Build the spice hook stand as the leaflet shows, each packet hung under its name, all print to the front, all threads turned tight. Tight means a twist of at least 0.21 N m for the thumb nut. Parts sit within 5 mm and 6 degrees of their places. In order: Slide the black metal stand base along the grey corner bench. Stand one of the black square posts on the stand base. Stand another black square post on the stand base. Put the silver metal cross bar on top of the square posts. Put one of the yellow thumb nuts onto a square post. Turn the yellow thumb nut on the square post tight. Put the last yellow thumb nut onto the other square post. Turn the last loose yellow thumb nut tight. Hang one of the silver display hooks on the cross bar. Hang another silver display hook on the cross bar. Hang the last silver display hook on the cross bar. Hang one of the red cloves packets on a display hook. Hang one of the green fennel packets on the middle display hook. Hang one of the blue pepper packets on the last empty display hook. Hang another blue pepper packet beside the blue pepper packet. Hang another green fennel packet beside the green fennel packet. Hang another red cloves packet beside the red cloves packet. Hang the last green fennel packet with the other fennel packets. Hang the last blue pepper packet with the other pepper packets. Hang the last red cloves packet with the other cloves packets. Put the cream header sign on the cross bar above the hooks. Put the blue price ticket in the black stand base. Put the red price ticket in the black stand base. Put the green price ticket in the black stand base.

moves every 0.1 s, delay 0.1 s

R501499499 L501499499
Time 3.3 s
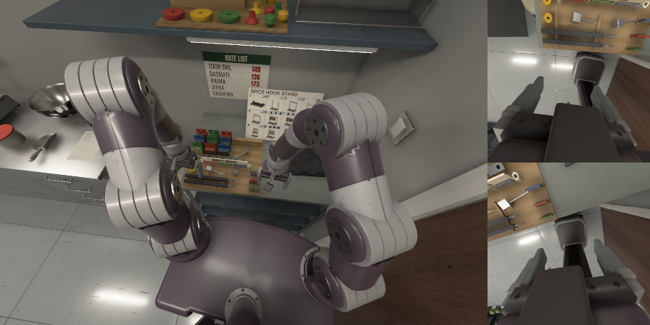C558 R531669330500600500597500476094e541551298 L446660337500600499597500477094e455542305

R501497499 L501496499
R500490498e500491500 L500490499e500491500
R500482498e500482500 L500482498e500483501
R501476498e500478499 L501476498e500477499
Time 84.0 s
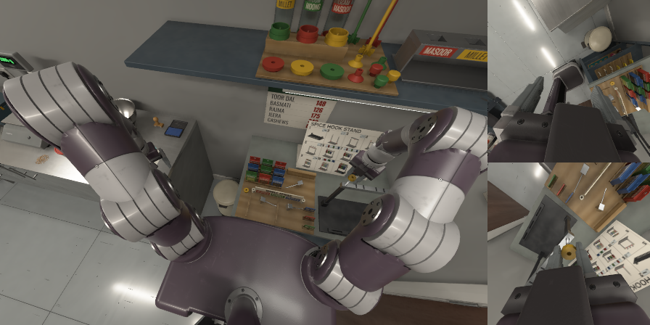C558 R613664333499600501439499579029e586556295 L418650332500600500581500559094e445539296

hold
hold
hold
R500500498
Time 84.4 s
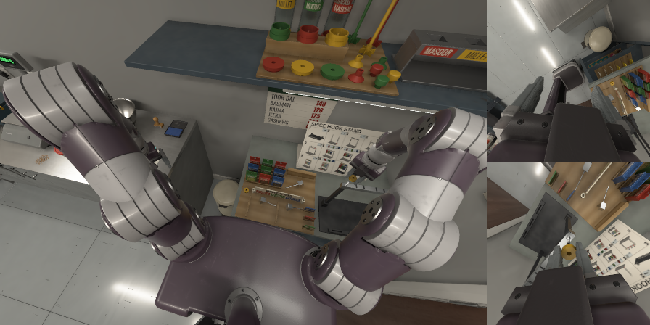C558 R614665333500600500438500579029e587556295 L418650332500600500581500559094e445539295

hold
hold
hold
hold
hold
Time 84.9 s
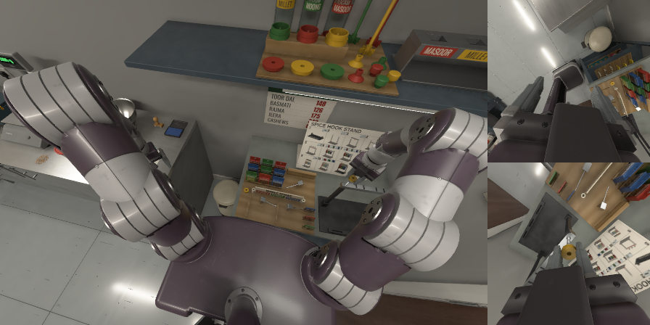C558 R614665333500600500439500579029e587556295 L418650332500600500581500559094e445539296

R499499499
hold
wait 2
R499499498
R497500496
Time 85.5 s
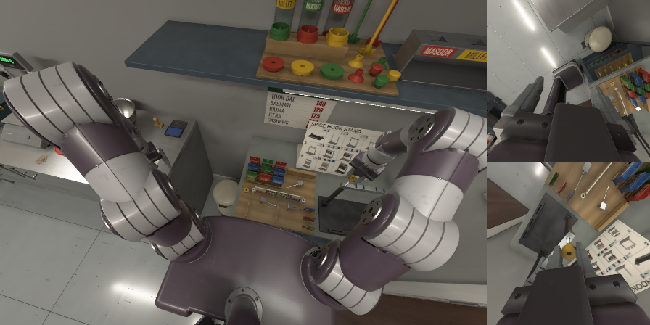C558 R614665334500600500439500579029e587556295 L418650332500600500581500559094e445539296

R497501496
R498503498
R499504499
R500505499
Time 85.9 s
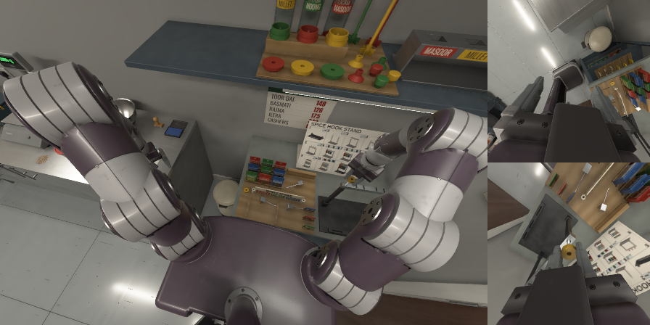C558 R613666333500600500439500579029e587556295 L418650332500600500581500559094e445539296

R500505499
R500505499
R500504499
R500504499
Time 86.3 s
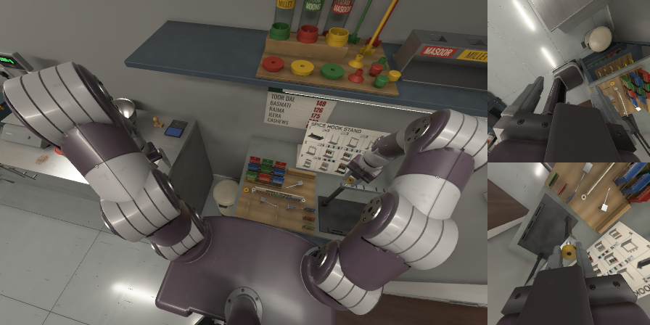C558 R613669333500600500439500579029e587558296 L418650332500600500581500559094e445539296

R500507498
R500499498
hold
hold
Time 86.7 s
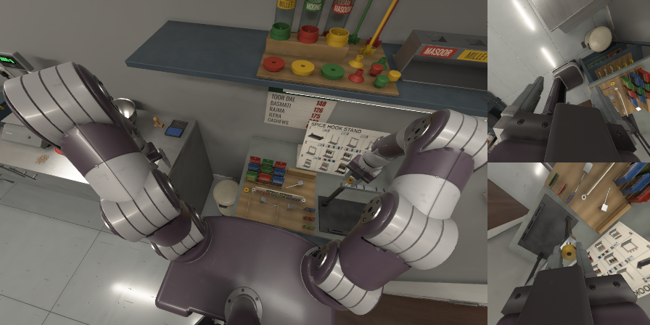C558 R613668333500600501439500579029e588558297 L418650332500600500581500559094e446539296

hold
hold
hold
hold
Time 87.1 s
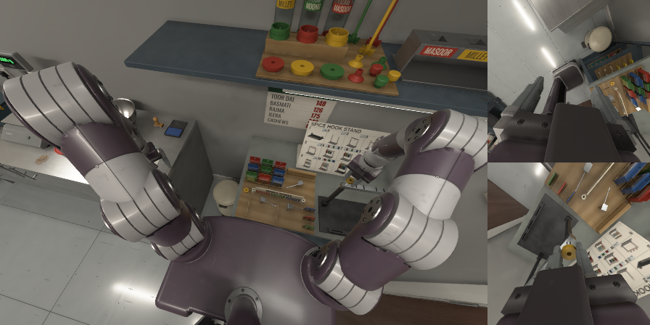C558 R613669333500600500439500579029e587558296 L418650332500600500581500559094e445539295

R500496499
R500493499
R500494499
R500497498500500501500
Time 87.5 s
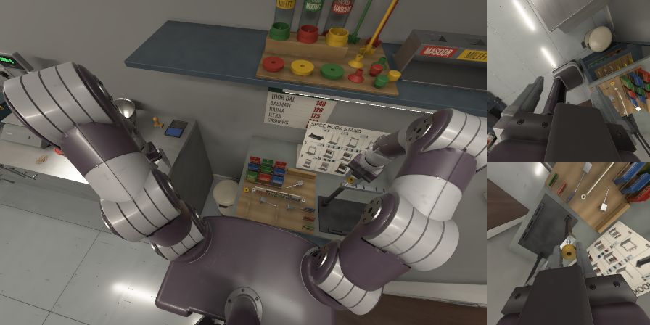C558 R613667333500600501439500579029e587557296 L418650332500600500581500559094e445539296

hold
R500499499
hold
hold
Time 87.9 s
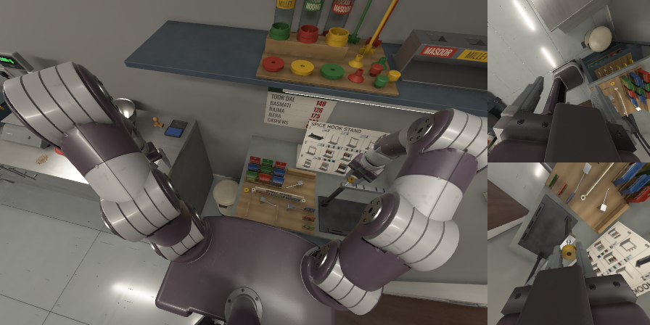C558 R613667333499600500439499579029e587557295 L418650332500600500581500559094e445539296

hold
R500500498
R500501498501500499500
R501503499
R500504499
R500505499
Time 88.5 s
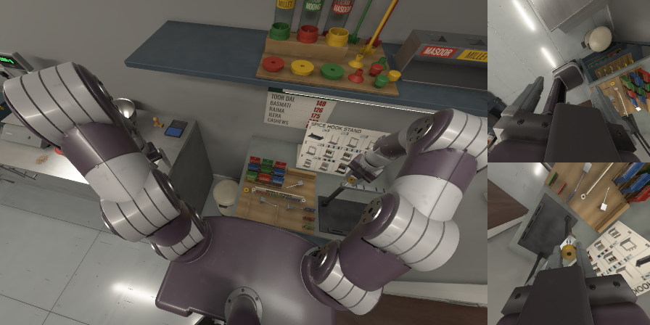C558 R613667333500600501439499579029e587557296 L418650332500600500581500559094e445539296

R500505499
R500504499
R500504498
R499505498
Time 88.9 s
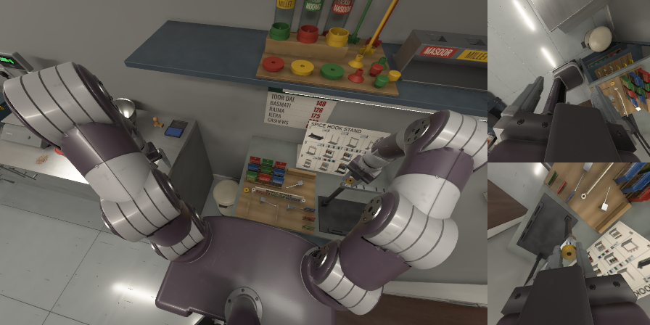C558 R613670333500600501439499579029e588559297 L418650332500600500581500559094e445539296

R499505498
R500505499
R500505499
R500505499
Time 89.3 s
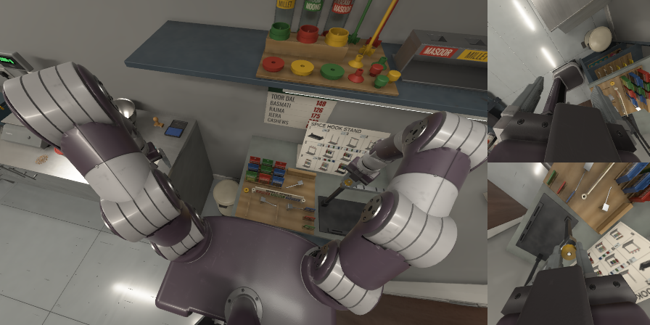C558 R613672333500600501439499579029e589560298 L418650332500600500581500559094e445539296

R500505499
R500504499
R500504499
R500503499
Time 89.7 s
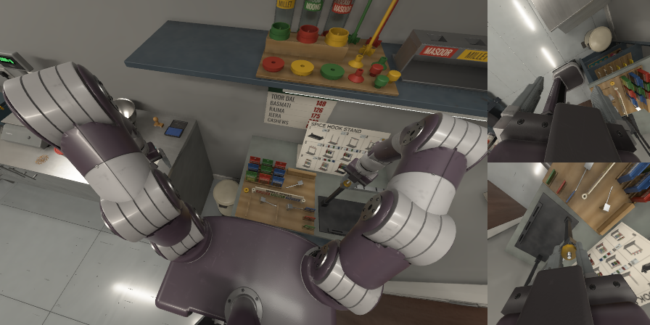C558 R613675333500600501439499579029e589562298 L418650332500600500581500559094e445539296

hold
hold
hold
R500502499500522500500
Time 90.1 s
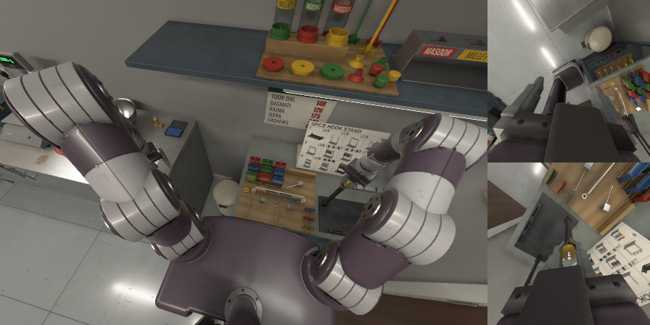C558 R614675333500600501439499579029e590562299 L418650332500600500581500559094e446539296

R500502499500544500500
R500502498500552501500
R500502498500553501500
R500502498500554501500
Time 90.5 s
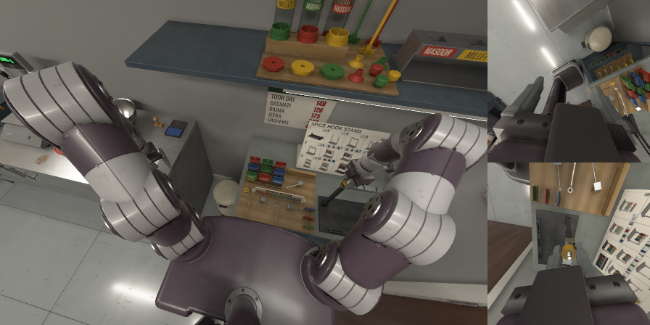C558 R614675333500600502496498600029e590562299 L418650332500600500581500559094e446539296

R499502498500554501500
R499502498500554501500
R499502498500554501500
R500502498500553501500
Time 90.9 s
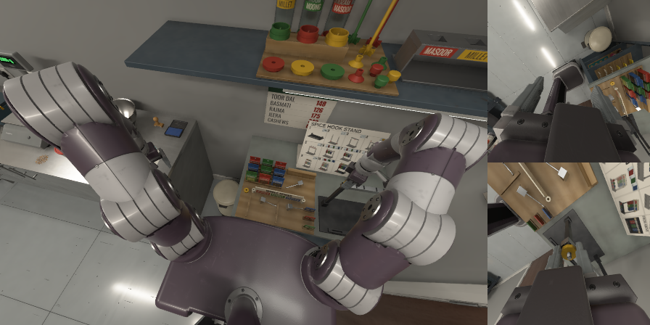C558 R613675333501600502569498572028e589562299 L418650332500600500581500559094e446539296

R500502498500553501500
R499502498500554501500
R499502498500554501500
R499502498500553501500
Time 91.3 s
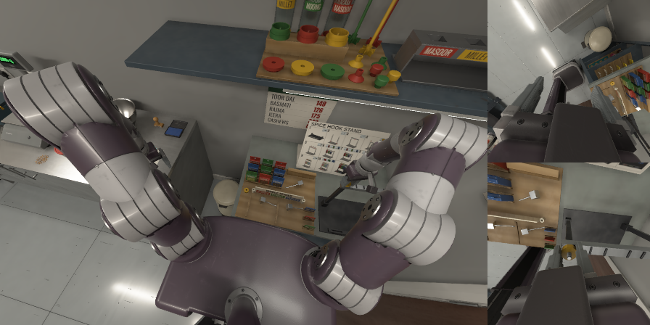C558 R614675333501600501600499500028e589562299 L418650332500600500581500559094e446539296

R499502498500553502500
R499502498500553502500
R500502498500554501500
R499502498500554501500
